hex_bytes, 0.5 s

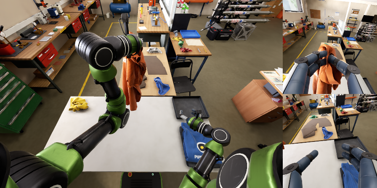R 308 638 351, 1 50 86, 100 0 -2, 60, tips 0 -39 145, 12 38 146, -12 38 146. L -40 220 469, 3 31 95, 100 0 -3, 0, tips 0 3 144, 12 -14 146, -12 -12 146. Base. Head 0 52. Camera 1042, 0 78 62, 100 0 0

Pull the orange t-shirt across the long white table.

7FC81D81180080080085880080080080080080080080080080182380E800800800FFF8008008008008008008008008007FF7FF7FF800800
